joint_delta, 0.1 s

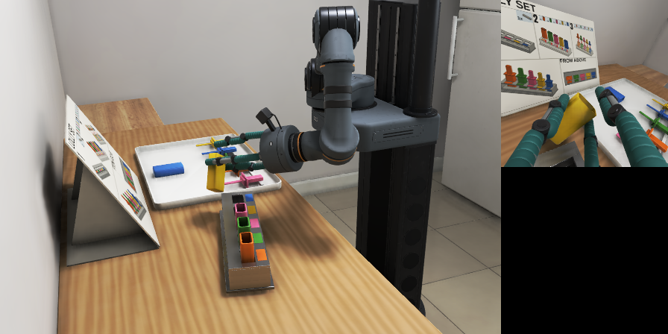R joints -38 -30 50 112 -94 101 -104, 514 217 145, 68 -69 -25, -25 -53 81, 50. Torso joints 695. Base. Camera 770 1317 568, -27 -89 -37, -95 30 -4

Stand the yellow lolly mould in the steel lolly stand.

R479485519520456520469461 B500500500
